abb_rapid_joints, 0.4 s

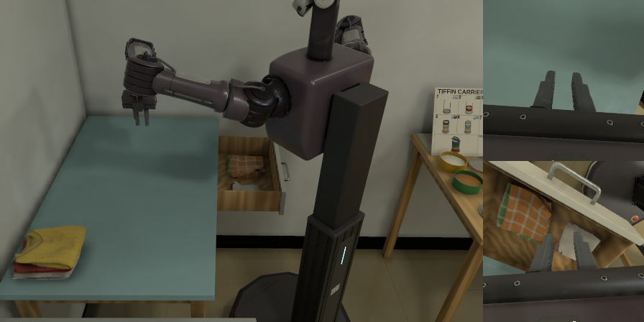R joints 100 53 -119 136 -65 -15 85, 321 -163 963, 8 8 -99, -99 11 -7, 26. L joints 115 51 -120 88 -72 15 -93, 556 307 1072, 11 -9 -99, -64 -77 -1, 22. Torso joints 817. Base. Camera -686 975 1868, 60 -56 -57, -66 -75 4
T_ROB_R: MoveAbsJ [99.7,52.6,-119.1,136.1,-65.3,-14.8,85.3], vmax, fine, tool0;
T_ROB_R: g_MoveTo 26.2;
T_ROB_L: MoveAbsJ [114.7,51.3,-119.7,88.4,-71.7,15.5,-93.0], vmax, fine, tool0;
T_ROB_L: g_MoveTo 21.9;
Set_torso [816.9];
Set_base [0.0,0.0,0.0];

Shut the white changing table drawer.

T_ROB_R: MoveAbsJ [96.6,58.7,-123.5,136.5,-59.4,-21.4,63.6], vmax, fine, tool0;
